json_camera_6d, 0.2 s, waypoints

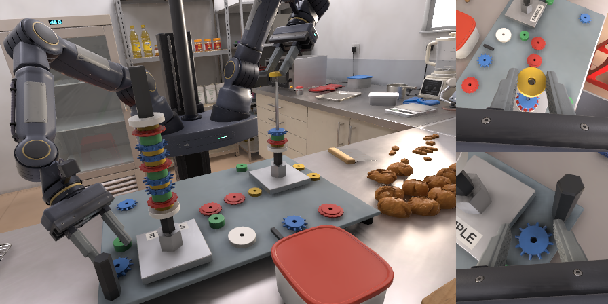R -214 178 507, 67 73 -9, -49 36 -79, 50. L 123 -208 691, -46 87 -17, -67 -22 71, 32. Base. Camera 1213, -8 -93 -36
{"right": {"position": [-0.214, 0.178, 0.507], "rotation": [0.551, -0.579, -0.601, -0.491, 0.358, -0.794], "gripper": 0.050}, "left": {"position": [0.123, -0.208, 0.691], "rotation": [-0.583, -0.444, -0.680, -0.666, -0.218, 0.713], "gripper": 0.032}, "base": [0.000, 0.000, 0.000]}

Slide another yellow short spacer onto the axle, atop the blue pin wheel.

{"right": {"position": [-0.214, 0.178, 0.507], "rotation": [0.551, -0.579, -0.601, -0.491, 0.358, -0.794], "gripper": 0.050}, "left": {"position": [0.123, -0.203, 0.694], "rotation": [-0.584, -0.444, -0.680, -0.666, -0.217, 0.713], "gripper": 0.024}, "base": [0.000, 0.000, 0.000]}
